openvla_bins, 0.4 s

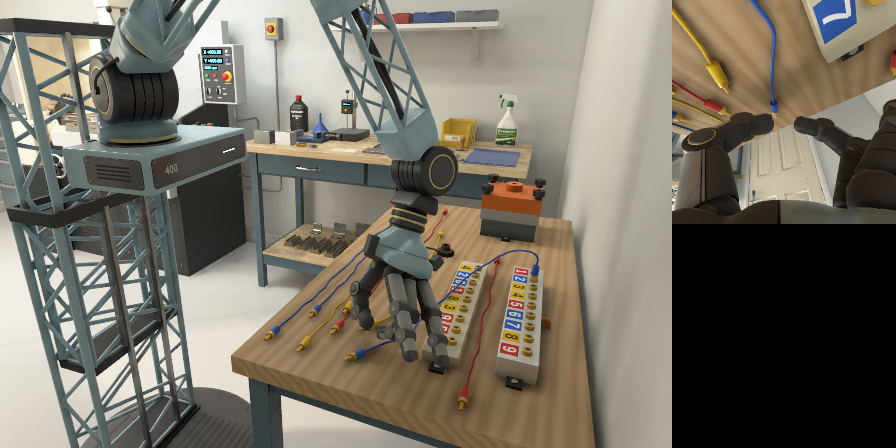R 62 176 739, -30 95 0, 49 15 -86, 24, tips 0 -25 158, 30 125 157, 0 23 160, -30 124 157. Base. Camera 1350, 0 -94 -35

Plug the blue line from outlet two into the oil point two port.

124 124 124 121 126 142 41 128 128 128 128 128 128 128 128 128 128 128 128 128 128 128
